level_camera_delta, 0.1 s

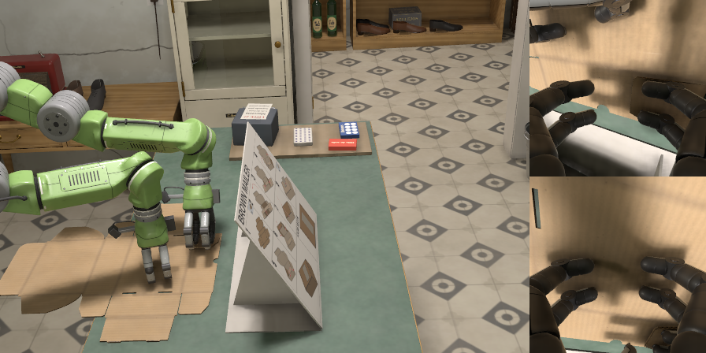R -302 949 1295, 1 100 1, -21 -1 98, 46, tips 18 -31 131, 18 31 130, -18 31 131, -18 -31 130. L -207 929 1348, -1 93 -38, 3 38 93, 46, tips 18 31 131, 18 -31 130, -18 -31 130, -18 31 131. Base. Camera 949, -3 49 87, 100 6 0

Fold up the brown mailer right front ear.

R498515499501500501508t500496503i500504503m500501501r500495504 L502492503500500500501t500500500i500500500m500500500r500500500 B500500500
